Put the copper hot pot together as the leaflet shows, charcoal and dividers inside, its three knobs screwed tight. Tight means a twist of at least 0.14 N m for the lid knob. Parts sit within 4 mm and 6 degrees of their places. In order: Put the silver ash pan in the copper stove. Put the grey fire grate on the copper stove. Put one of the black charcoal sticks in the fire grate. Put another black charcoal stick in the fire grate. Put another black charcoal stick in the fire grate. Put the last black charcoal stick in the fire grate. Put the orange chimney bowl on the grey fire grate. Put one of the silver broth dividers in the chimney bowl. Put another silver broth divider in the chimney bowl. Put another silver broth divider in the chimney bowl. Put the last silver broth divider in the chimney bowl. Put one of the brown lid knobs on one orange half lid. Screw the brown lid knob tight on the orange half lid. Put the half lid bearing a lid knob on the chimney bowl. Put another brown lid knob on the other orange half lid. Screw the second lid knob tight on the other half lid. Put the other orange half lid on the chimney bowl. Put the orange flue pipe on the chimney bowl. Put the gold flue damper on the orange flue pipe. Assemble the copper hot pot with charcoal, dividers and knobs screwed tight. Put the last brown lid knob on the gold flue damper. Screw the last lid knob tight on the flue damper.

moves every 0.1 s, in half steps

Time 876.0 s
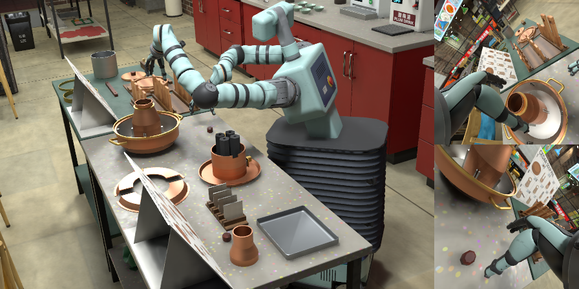C526 R468714772500600501405500532081t513489603i518589604m504590605e511672836 L430658736500600501565501424081t513511603i518411604m503410606e479655668

B525478498
B524479498
B515487499
hold
hold
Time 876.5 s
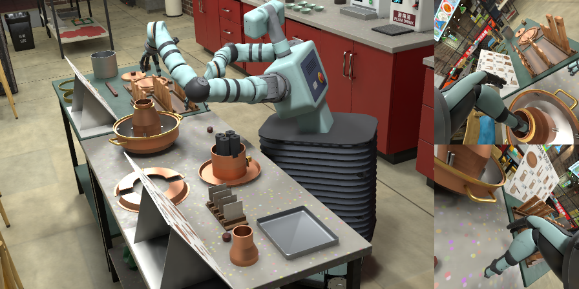C526 R463714784500600500405500533081t513489603i518589604m504590605e506672848 L424658749501600500564500423081t513511603i518411604m503410606e473655680

hold
hold
hold
hold
hold
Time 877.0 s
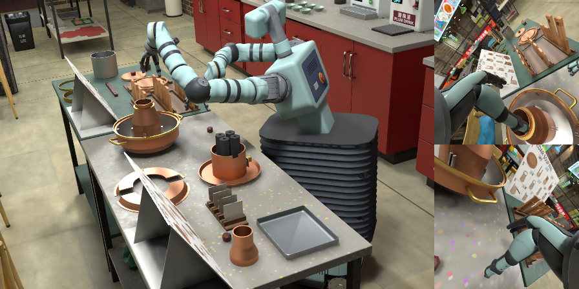C526 R463714783500600500405500533081t513489603i518589604m504590605e506672848 L424658748501600500564500423081t513511603i518411604m503410606e473655680

hold
hold
hold
hold
hold
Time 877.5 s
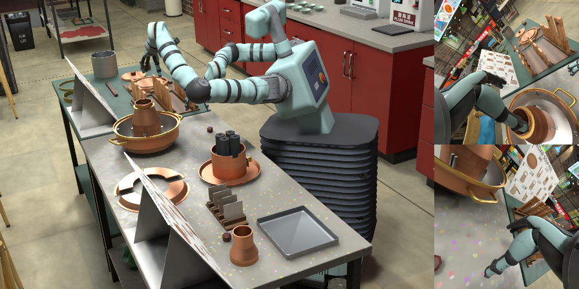C526 R463714783500600500405500533081t513489603i518589604m504590605e506672848 L424658748501600500564500423081t513511603i518411604m503410606e473655680

hold
hold
hold
hold
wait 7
B499501500
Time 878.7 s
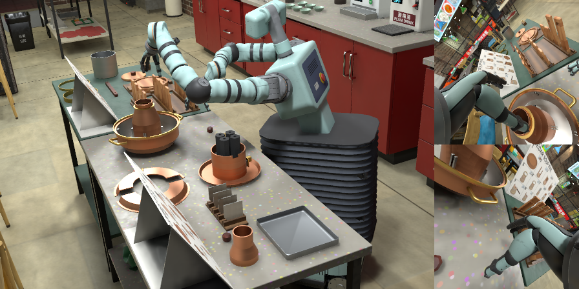C526 R463714783500600500405500533081t513489603i518589604m504590605e506672848 L424658748501600501564500423081t513511603i518411604m503410606e473655680

B491509500
B481519499
B476525498
B477523499
B485515500
